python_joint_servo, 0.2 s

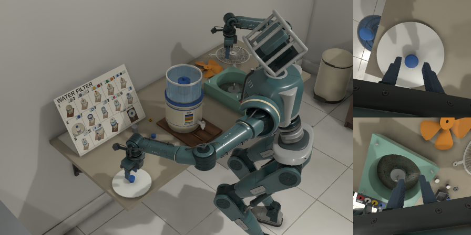R joints 106 87 -89 118 -81 105 -163, 339 -399 925, 0 0 -100, 26 -97 0, 29. L joints 86 66 -93 74 92 -72 -8, 527 474 790, 18 -5 -98, -26 -97 0, 43. Torso joints 269. Base. Camera -133 1730 2297, 26 -72 -64, -94 -34 0
right.servo_j([1.852, 1.522, -1.552, 2.066, -1.413, 1.825, -2.839])
right.gripper.move(0.029)
left.servo_j([1.499, 1.156, -1.629, 1.291, 1.604, -1.261, -0.133])
left.gripper.move(0.043)
torso.move(0.269)
base.move(0.000, 0.000, 0.000)

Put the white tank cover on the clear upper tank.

left.servo_j([1.455, 1.150, -1.633, 1.283, 1.600, -1.214, -0.137])
